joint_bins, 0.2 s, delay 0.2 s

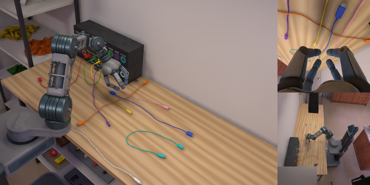R joints 52 -81 30 91 61 51 7, 576 -135 127, 15 -54 -83, 84 -37 40, 31, tips 0 -25 158, 25 0 157, 0 25 157, -25 0 157. Torso joints 577. Base. Camera -324 -940 1026, 63 48 -62, 64 -77 5

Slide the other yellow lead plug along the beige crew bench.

133 139 133 122 125 137 140 49 128 128 128 128 128 128 128 128 128 128 128 128 128 128 128 128
